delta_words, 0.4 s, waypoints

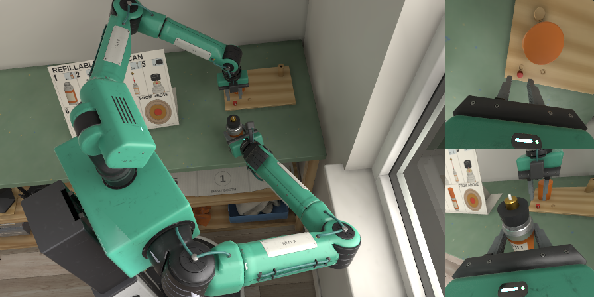R -56 1235 827, -39 43 82, 90 1 43, 57. L -57 1266 1010, 0 100 0, 100 0 9, 34. Base. Camera 1327, -7 85 52, 100 8 0

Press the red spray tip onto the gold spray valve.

R up 1 near 1 ccw 1 close 9 L down 37 away 1 tipaway 0 B500500499
